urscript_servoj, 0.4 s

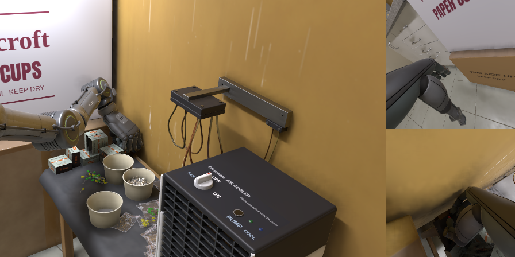R joints 53 17 40 -17 -97 101, 785 -436 5, 6 5 -100, -21 -98 -6, 5, tips 21 39 128, 21 73 130, 8 52 89, -12 48 78, -25 46 71. L joints 5 65 144 50 -89 49, 448 408 184, 0 0 -100, -100 0 0, 114, tips 18 13 147, 25 -124 148, 5 -125 149, -15 -125 145, -33 -123 122. Torso joints 339. Camera -507 -772 807, 88 7 -46, 13 -99 9
servoj([0.9289, 0.2930, 0.6951, -0.2900, -1.7000, 1.7657]) # right
rq_move(243) # right
set_thumb([0.021, 0.039, 0.128]) # right
set_index([0.021, 0.073, 0.130]) # right
set_middle([0.008, 0.052, 0.089]) # right
set_ring([-0.012, 0.048, 0.078]) # right
set_little([-0.025, 0.046, 0.071]) # right
servoj([0.0912, 1.1386, 2.5149, 0.8675, -1.5577, 0.8488]) # left
rq_move(0) # left
set_thumb([0.018, 0.013, 0.147]) # left
set_index([0.025, -0.124, 0.148]) # left
set_middle([0.005, -0.125, 0.149]) # left
set_ring([-0.015, -0.125, 0.145]) # left
set_little([-0.033, -0.123, 0.122]) # left
set_torso([0.339])

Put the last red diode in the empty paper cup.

servoj([0.9149, 0.2887, 0.7050, -0.2961, -1.6875, 1.7758]) # right
set_index([0.022, 0.072, 0.130]) # right
